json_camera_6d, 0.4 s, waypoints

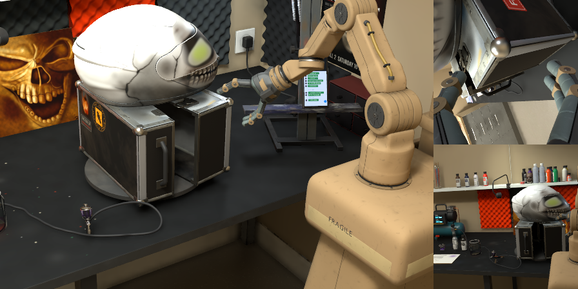R 45 -97 1802, -79 46 41, 61 69 39, 90, tips 0 -53 123, 10 51 123, -10 51 123. Camera 972, 4 -89 -46
{"arm": {"position": [0.045, -0.097, 1.802], "rotation": [0.107, -0.556, 0.824, 0.607, 0.693, 0.389], "gripper": 0.090, "thumb": [0.000, -0.053, 0.123], "index": [0.010, 0.051, 0.123], "middle": [-0.010, 0.051, 0.123]}}

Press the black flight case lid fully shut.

{"arm": {"position": [0.042, -0.096, 1.829], "rotation": [0.015, -0.582, 0.813, 0.554, 0.682, 0.478], "gripper": 0.090, "thumb": [0.000, -0.053, 0.123], "index": [0.010, 0.052, 0.123], "middle": [-0.010, 0.052, 0.123]}}
